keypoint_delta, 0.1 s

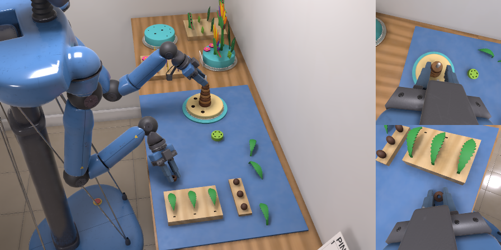R -53 1329 1135, 43 75 -50, -75 -1 -66, 24. L 69 1193 1578, 66 75 10, 15 -1 -99, 37. Base. Camera 2193, 0 68 73, 100 0 0

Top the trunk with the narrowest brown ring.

R513473523499508519513507517 L476503499492502472509503473 B500500500
